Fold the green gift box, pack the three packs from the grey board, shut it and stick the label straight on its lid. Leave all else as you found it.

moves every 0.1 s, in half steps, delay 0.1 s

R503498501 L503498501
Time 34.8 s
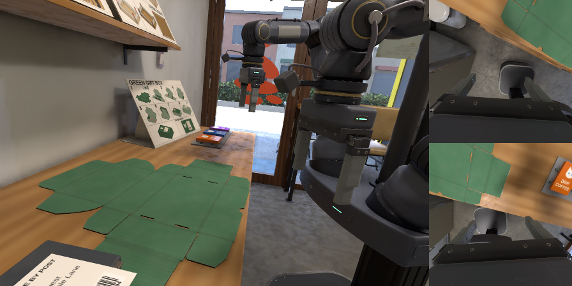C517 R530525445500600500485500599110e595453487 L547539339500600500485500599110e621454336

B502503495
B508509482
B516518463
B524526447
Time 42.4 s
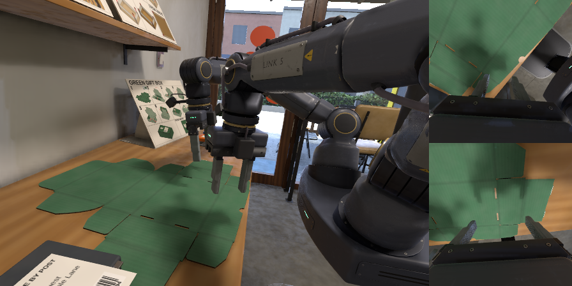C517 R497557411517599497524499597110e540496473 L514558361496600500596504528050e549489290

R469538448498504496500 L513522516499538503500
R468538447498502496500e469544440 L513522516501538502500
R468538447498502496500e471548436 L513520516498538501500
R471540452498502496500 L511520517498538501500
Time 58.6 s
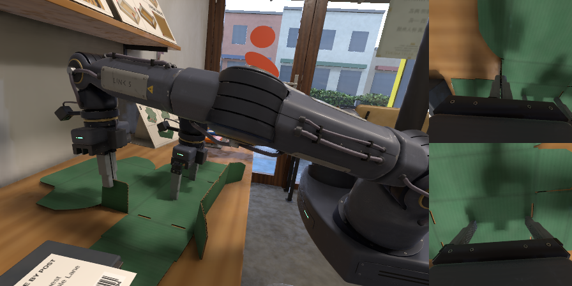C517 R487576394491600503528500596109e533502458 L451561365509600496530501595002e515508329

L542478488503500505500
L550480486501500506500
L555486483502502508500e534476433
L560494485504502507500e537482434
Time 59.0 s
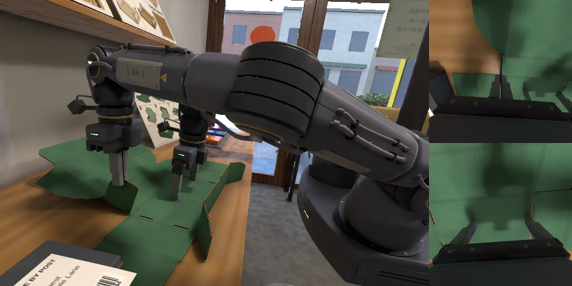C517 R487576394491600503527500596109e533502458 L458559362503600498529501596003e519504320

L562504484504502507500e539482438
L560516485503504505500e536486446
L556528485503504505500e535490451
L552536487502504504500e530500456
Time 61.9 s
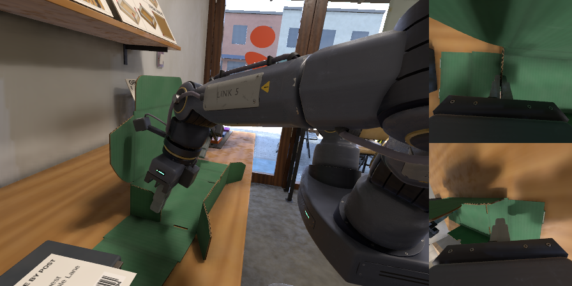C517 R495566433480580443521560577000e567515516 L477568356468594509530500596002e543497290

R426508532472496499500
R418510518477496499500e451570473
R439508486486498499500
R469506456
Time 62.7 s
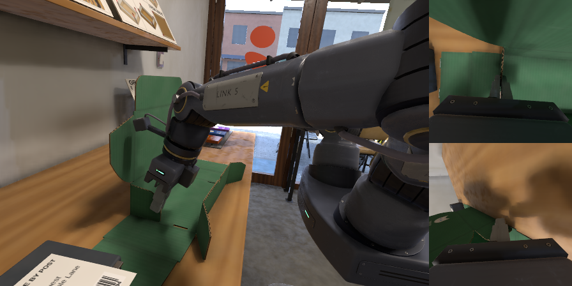C517 R476569429483565426520576562000e556531510 L477568356468594510530500595002e543496290

R552498492513508511500
R552498483518508515500
R547498469523508517500
R540500460528510517500
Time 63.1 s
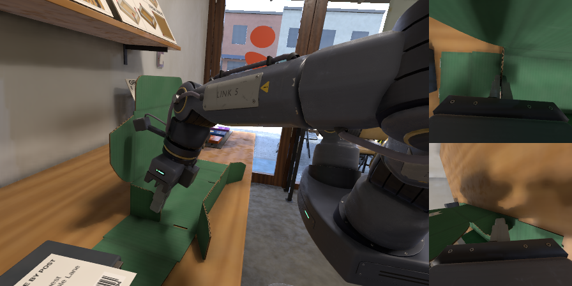C517 R485569427475570433518571568000e561525514 L477568357468594510530500595002e543497290

R531500449531512515500e486390458
R521500443533510514500e469388432
R507500442535508510500e457402414
R497498445537510509500e450420402
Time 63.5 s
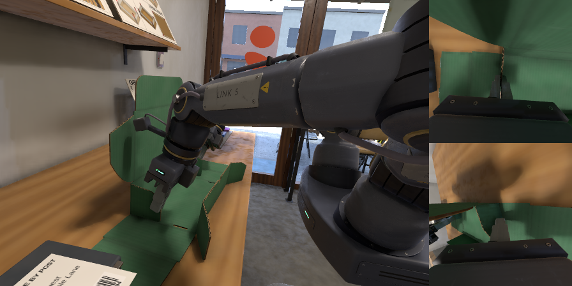C517 R491569417462580454516555582000e557498502 L477568357468594510530501595002e543497290

R485500444536510507500e446448398
R473504447534508508500
R464500460535510506500
R463498470535510506500
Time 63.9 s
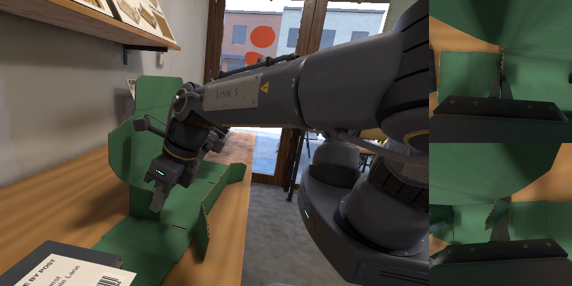C517 R488570407455586475519536591000e549491486 L477568357467594510530500596002e543497290

R460498481531508503500
R459498488527506503500
R473498497
R491498500505502502500
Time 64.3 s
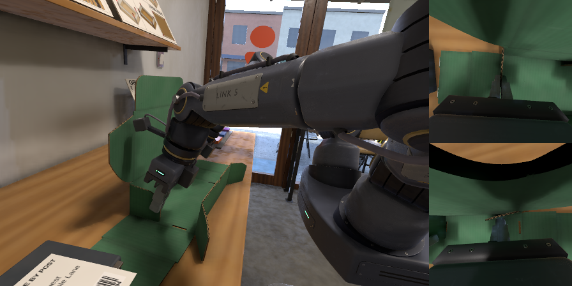C517 R480569403452588498524515596000e542490469 L477568357467594510530500596002e543497290

R497498504
hold
hold
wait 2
R530500513493500488500
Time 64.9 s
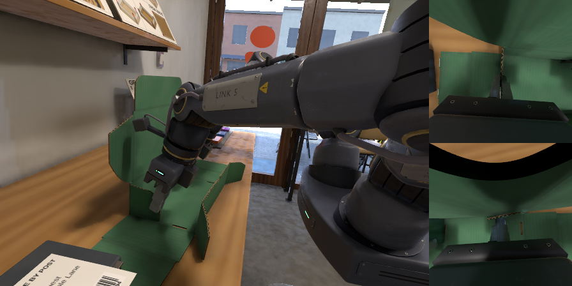C517 R479569402452588500524513596000e541490467 L477568357467594510529500596002e542497290

R559500529487498477500
R564498549485496476500e533498580
R553494558483496482500e539502583
R547466547490498482500e540488560
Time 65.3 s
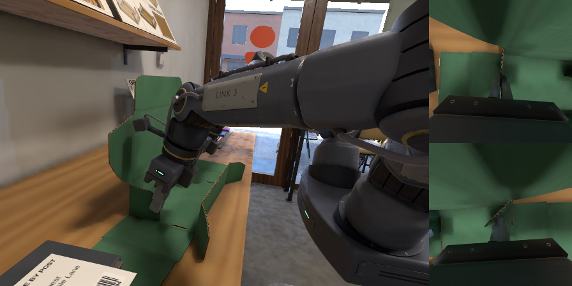C517 R489569409463593493525517595000e547489480 L477568357467594510529500596002e542497290

R550436525501500481500e536470524
R559426504510500481500e528462496
R569438492513500482500e521464484
R578456480514500483500e515464473
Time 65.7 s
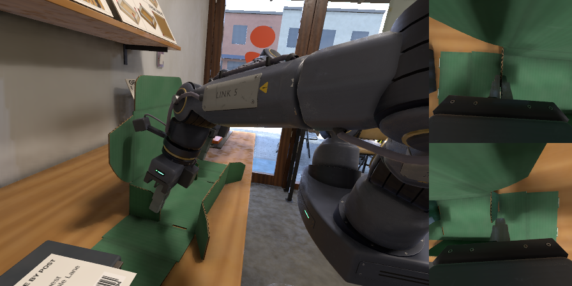C517 R498559414474596493527515595000e552484483 L477568357467594510529500596002e542497290

R587472472515502485500e508468466
R593490469517502489500e502474462
R590504469517502489500e496482459
R575526475515502490500e485494460
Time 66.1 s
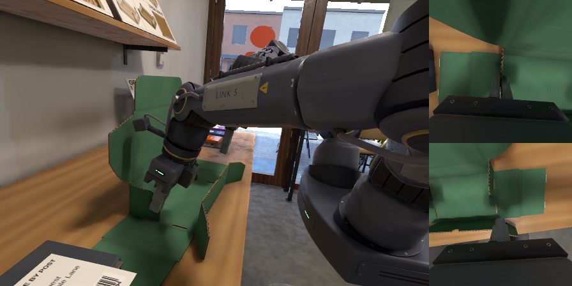C517 R515553409483599503528502596000e555477477 L477568357467594510529500596002e542497290

R562546480511500491500e477508462
R542568486511500494500e467520466
R525582491507500496500e462530468
R508574502e470530482
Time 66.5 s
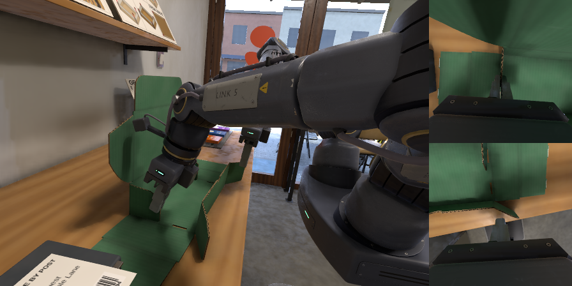C517 R528564404489599513529490595000e549480467 L477568357467594510529500596002e542497290

R500556516500500500500e483522502
R487528542496500509500e509504534
R477508561492498518500e533488560
R460500563483498519500
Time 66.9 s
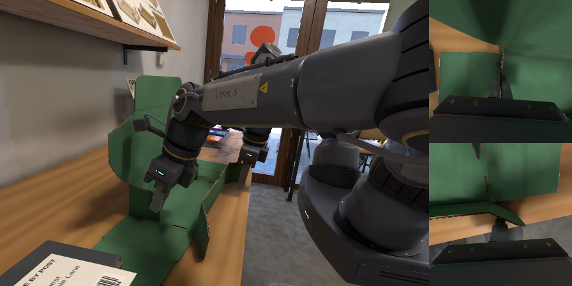C517 R527574407488598513529491595000e547482469 L477568357467594510529500596002e542497290

R444498552474496515500
R431498529469496506500
R427498508468498495500
R428500481471498484500e473564533
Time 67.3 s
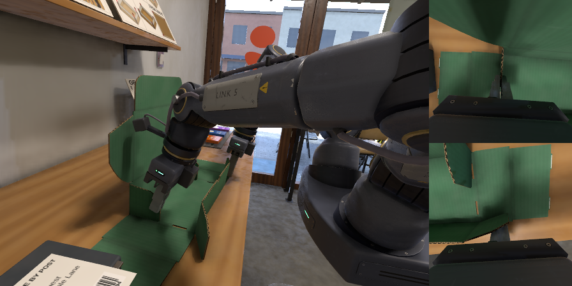C517 R515574418479598494527512596000e555485487 L477568357467594510529500596002e542497290

R432500460473496476500e451576507
R450500447482496471500e442570477
R471498443492496470500e442554452
R490498437502496471500
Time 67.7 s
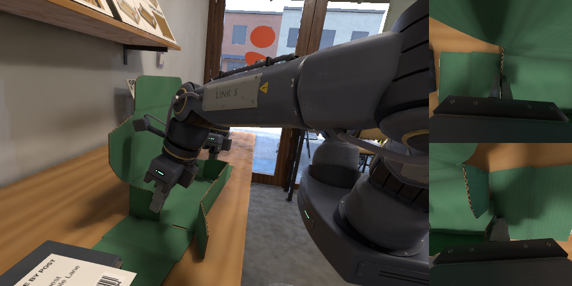C517 R503574410497598478528522594000e544498485 L477568357467594510529500596002e543497290

R504500434509498475500
R524500436514498481500
R534500447515498485500
R527498467
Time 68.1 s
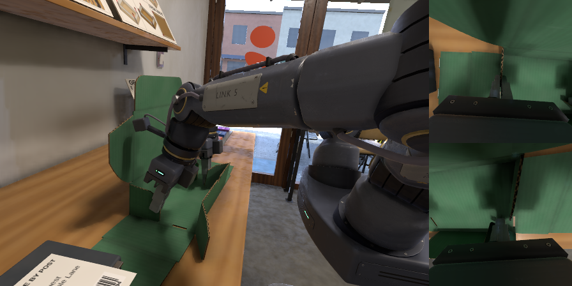C517 R505574397514598486529510595000e536501469 L477568357467594510529500596002e543497290

R512498489
R504500503500500500500
hold
R501500502
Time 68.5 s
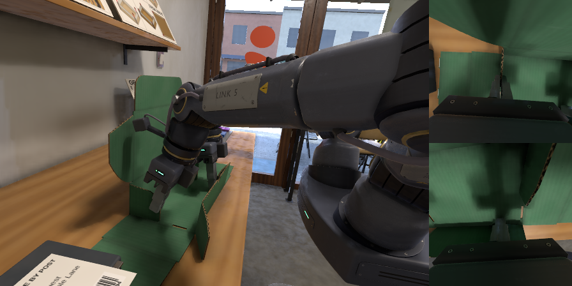C517 R507574394516598488529507596000e536500467 L477568357467594510529500596002e543497290

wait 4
R503498501
hold
hold
hold
R482500530495502507540e508504535
R467500560488502516540e521502566
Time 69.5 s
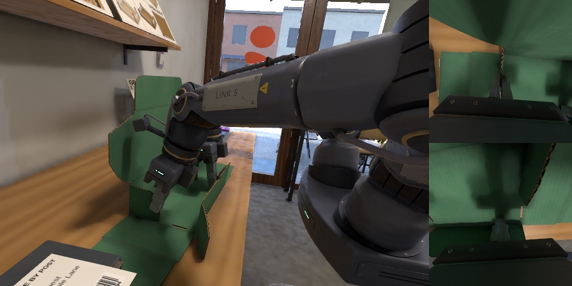C517 R507574394516598488528507596000e537500469 L477568357467594510529500596002e542497290

R471500580486504524540e539490588
R493496579487502526540e555478591
R510480584493502520540e564472586
R515466590496502514540e569470579
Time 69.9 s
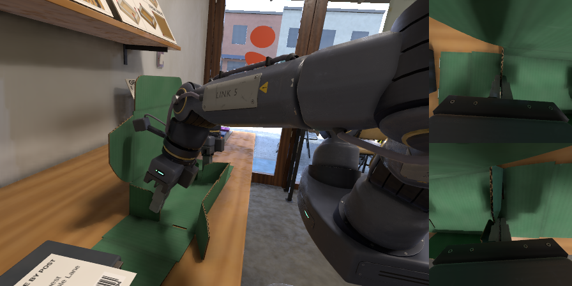C517 R502574408502598479528519594009e543498483 L477568357467594510529500596002e543497290

R518464591498502508540e570472569
R520468594498500505532e573476565
R523480595499500503500e572484561
R523490599499500503500e572490556
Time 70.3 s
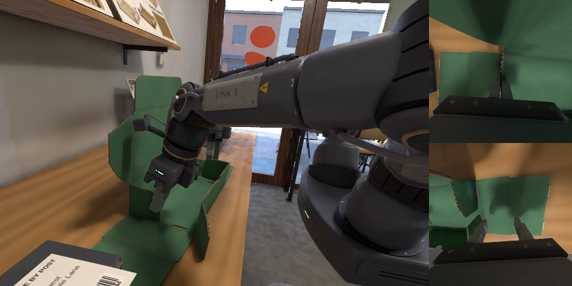C517 R505567426494597477528524593067e558492498 L477568357467594510529500596002e542497290

R525498598e571494550
R525500598e568496545 L502516499501502497500
R525504598e565500539 L503516496514502492500
R524504592e561502532 L502516495528502489500
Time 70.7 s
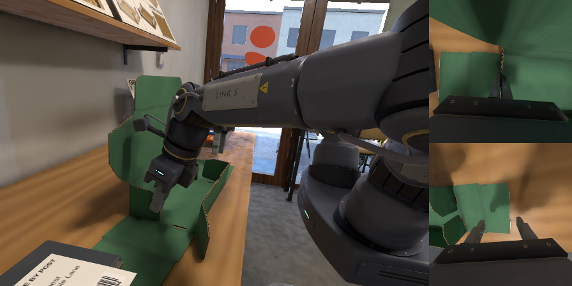C517 R511566449493597476527525593070e576491511 L477568357468594511529499596002e543498289

R513504548 L501516493533502486500
R502504504 L501516493532502487500
R495504478 L502516495520500491500
R494502476 L503516496510500497500
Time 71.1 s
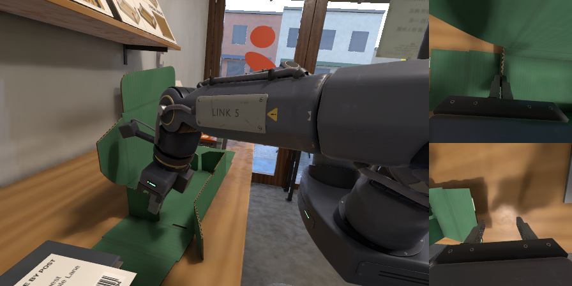C517 R513567458493597476527525593070e580491513 L477568356474592528529480593003e546504284

R495498482498500501500 L504518498500500500500
R498494488492500502500 L504518500492502502500
R496486484486500503500 L505518502488502502500
R493478474482500505500 L505518504485502502500
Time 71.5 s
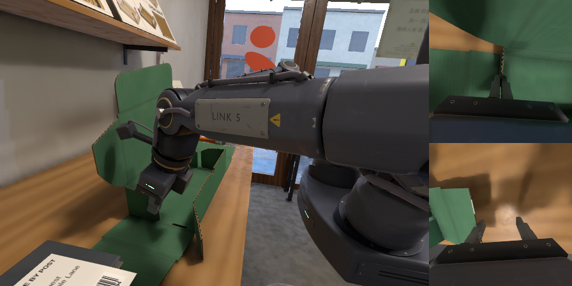C517 R512567455492596475527527592069e579491513 L476568355473592527529481594003e546503284

R489472463477500508500 L505516504482502501500
R486468453471500509500e506530519 L505514504480502502500
R484468442466500509500 L505514504482502501500
R480468431467500511500 L504514503487502501500
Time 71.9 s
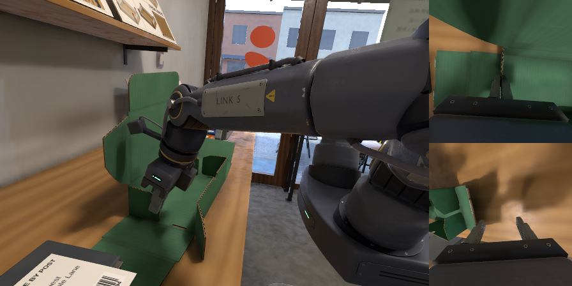C517 R510562448488591460526542587070e580495515 L477568356468594516529494595002e544498288

R474466416473500513500
R471468406480500513500e458512487 L502514499496502497500
R473480405491500512500e449500473
R475494409497500511500e442490461
